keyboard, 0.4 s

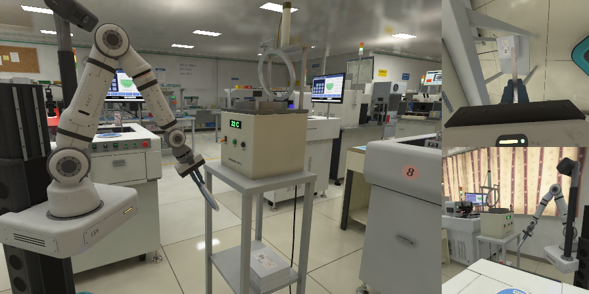R -83 352 948, 41 89 21, -79 46 -41, 8. Camera 868, 0 21 98, 100 -1 0

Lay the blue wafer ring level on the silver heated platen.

> d3 r111 w1 k1 j1 x7
